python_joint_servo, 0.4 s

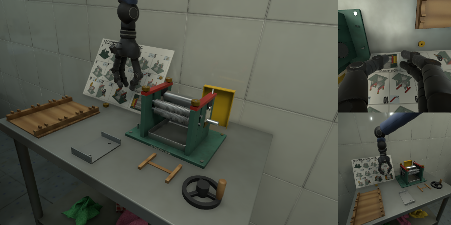R joints 86 34 -114 75 -64 4 77, 873 -313 931, -1 0 -100, 58 81 0, 28, tips 0 -26 176, 15 25 178, -15 24 178. Torso joints 922. Camera 60 -482 1193, 91 -1 -42, 3 -100 8
arm.servo_j([1.499, 0.601, -1.982, 1.303, -1.125, 0.065, 1.350])
arm.gripper.move(0.028)
arm.move_thumb(0.000, -0.026, 0.176)
arm.move_index(0.015, 0.025, 0.178)
arm.move_middle(-0.015, 0.024, 0.178)
torso.move(0.922)

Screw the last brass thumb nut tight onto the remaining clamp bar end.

arm.servo_j([1.471, 0.410, -2.087, 1.133, -1.025, 0.144, 0.902])
